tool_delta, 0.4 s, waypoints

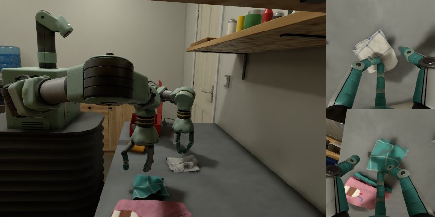R -50 352 708, 0 100 0, 100 0 2, 38, tips 0 -61 146, 9 5 146, -9 5 147. L 99 375 935, 0 100 0, -22 0 98, 37, tips 0 60 146, 9 -5 147, -9 -5 147. Base. Camera 443, 1 20 98, 100 -4 0

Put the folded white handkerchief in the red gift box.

R500500500500500500501t500500500i500500501m500500500 L498495552501500499501t500499500i500500500m499500501 B500500500
